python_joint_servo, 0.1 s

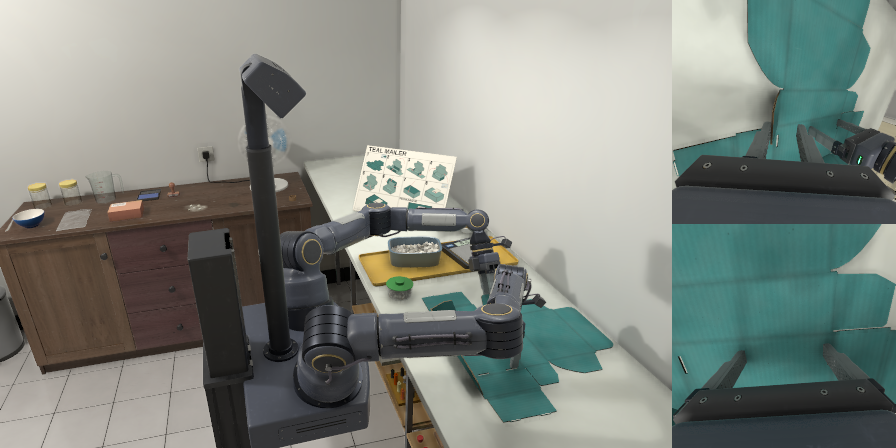R joints 15 80 58 73 -82 79 55, 564 -56 15, 1 0 -100, -1 -100 0, 110. L joints 32 83 78 59 -66 79 23, 622 127 68, -1 -53 -85, -2 -85 53, 36. Torso joints 578. Base. Camera -96 -1046 935, 19 88 -43, 97 -23 -4
right.servo_j([0.267, 1.391, 1.016, 1.273, -1.436, 1.384, 0.955])
right.gripper.move(0.110)
left.servo_j([0.561, 1.450, 1.361, 1.035, -1.160, 1.378, 0.398])
left.gripper.move(0.036)
torso.move(0.578)
base.move(0.000, 0.000, 0.000)

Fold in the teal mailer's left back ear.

right.servo_j([0.272, 1.407, 1.006, 1.271, -1.441, 1.373, 0.951])
left.servo_j([0.495, 1.443, 1.340, 1.045, -1.180, 1.364, 0.473])
torso.move(0.576)
